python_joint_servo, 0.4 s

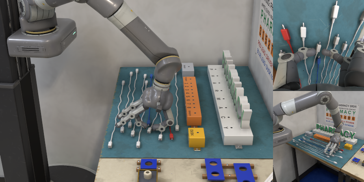R joints 47 64 37 95 145 -64 28, 528 -191 811, -24 -3 -97, -96 -12 24, 16, tips 0 -20 157, 30 117 164, 0 19 160, -30 117 163. Torso joints 837. Base. Camera 768 -1593 1660, -18 88 -44, 98 18 -3
arm.servo_j([0.814, 1.123, 0.652, 1.666, 2.525, -1.120, 0.485])
arm.gripper.move(0.016)
arm.move_thumb(0.000, -0.020, 0.157)
arm.move_index(0.030, 0.117, 0.164)
arm.move_middle(0.000, 0.019, 0.160)
arm.move_ring(-0.030, 0.117, 0.163)
torso.move(0.837)
base.move(0.000, 0.000, 0.000)

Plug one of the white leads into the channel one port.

arm.servo_j([0.812, 1.126, 0.651, 1.663, 2.527, -1.122, 0.485])
arm.gripper.move(0.023)
arm.move_thumb(0.000, -0.025, 0.158)
arm.move_index(0.030, 0.124, 0.157)
arm.move_middle(0.000, 0.022, 0.160)
arm.move_ring(-0.030, 0.125, 0.156)
